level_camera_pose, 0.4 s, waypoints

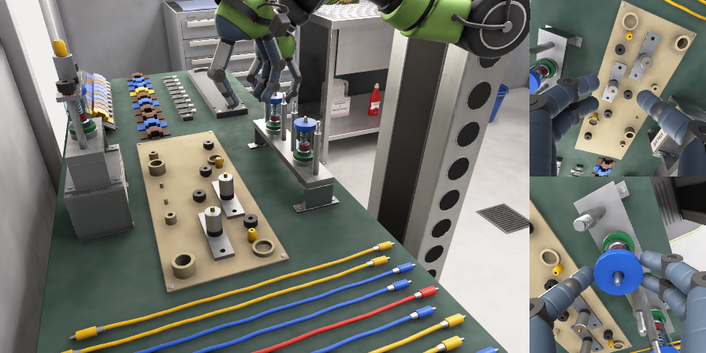R 18 323 873, 0 100 0, 100 0 1, 43, tips 0 -31 145, 12 29 147, -12 29 146. L -29 216 588, 0 100 1, -81 0 -58, 36, tips 0 27 145, 12 -26 147, -12 -26 146. Base. Camera 478, -1 53 85, 100 2 0
R505581468500600500600500501043t500500500i500500500m500500500 L493554397500600501419500442036t500500500i500500500m500500500 B500500500

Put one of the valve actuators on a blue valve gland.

R502570465500600499600500499053t500495500i500505500m500505500 L479557384500600500419500442036i500501500
